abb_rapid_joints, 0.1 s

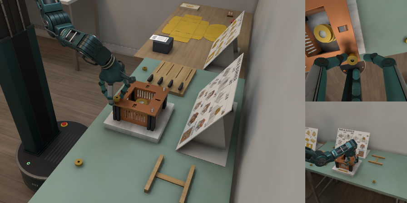R joints 32 39 62 39 -91 106, 555 -217 146, 0 0 -100, -69 -72 0, 44, tips 0 -32 153, 26 15 152, -26 15 153. Torso joints 811. Base. Camera 933 -937 768, -23 75 -62, 94 33 5
MoveAbsJ [32.3,38.7,62.2,39.2,-91.1,106.1], vmax, fine, tool0;
g_MoveTo 44.0;
Set_thumb [0.0,-32.0,153.0];
Set_index [25.5,14.7,152.3];
Set_middle [-25.6,14.8,152.6];
Set_torso [811.3];
Set_base [0.0,0.0,0.0];

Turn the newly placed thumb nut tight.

MoveAbsJ [34.6,42.9,54.0,39.4,-89.4,101.9], vmax, fine, tool0;
g_MoveTo 42.6;
Set_thumb [0.0,-28.8,152.3];
Set_index [26.1,15.2,152.2];
Set_middle [-25.7,14.8,152.5];
Set_base [0.1,0.0,0.0];
